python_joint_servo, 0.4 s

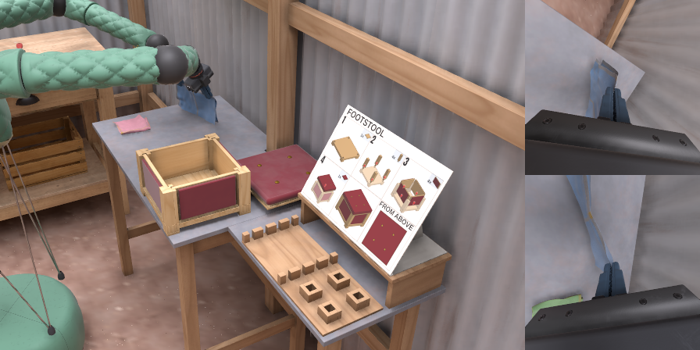R joints 91 22 -108 88 -114 56 149, 920 36 130, 44 13 -89, 84 28 46, 2. L joints 84 42 -99 102 -126 74 -5, 869 203 133, 45 14 -88, 84 27 47, 2. Torso joints 728. Base. Camera 43 -1941 1103, 42 74 -53, 87 -49 1
right.servo_j([1.594, 0.380, -1.894, 1.536, -1.988, 0.975, 2.599])
right.gripper.move(0.002)
left.servo_j([1.467, 0.740, -1.720, 1.781, -2.203, 1.294, -0.082])
left.gripper.move(0.002)
torso.move(0.728)
base.move(0.000, 0.000, 0.000)

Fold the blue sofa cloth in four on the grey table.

right.servo_j([1.594, 0.383, -1.894, 1.543, -1.992, 0.976, 2.604])
right.gripper.move(0.001)
left.servo_j([1.465, 0.741, -1.721, 1.785, -2.207, 1.294, -0.077])
left.gripper.move(0.001)
